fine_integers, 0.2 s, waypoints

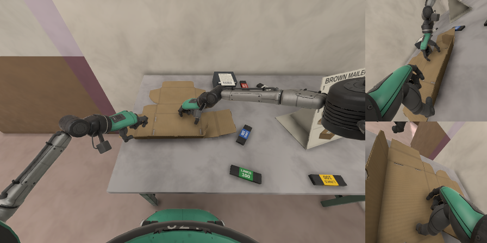R 555 -29 796, 0 0 -100, 57 82 0, 47, tips 14 5 123, 15 90 124, 6 44 75, -10 40 66, -22 39 60. L 431 179 858, 16 -15 -98, -70 68 -22, 32, tips 15 -15 108, 16 -79 109, 6 -43 74, -10 -40 65, -21 -39 59. Base. Head 0 46. Camera 119 0 1318, 63 0 -78, 0 -100 0
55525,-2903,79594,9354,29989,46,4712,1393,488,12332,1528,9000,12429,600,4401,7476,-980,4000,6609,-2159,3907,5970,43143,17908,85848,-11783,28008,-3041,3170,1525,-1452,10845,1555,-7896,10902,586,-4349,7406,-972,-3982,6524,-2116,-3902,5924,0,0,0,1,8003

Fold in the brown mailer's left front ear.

55400,-2997,78488,9292,30029,104,3250,1272,1045,12335,1562,8852,12430,601,4402,7485,-985,4036,6591,-2136,3908,6001,43386,17863,83830,-11752,28083,-3015,3232,1525,-1403,10842,1499,-7923,10913,587,-4353,7424,-980,-3999,6548,-2094,-3911,5975,3,4,2,4,8001
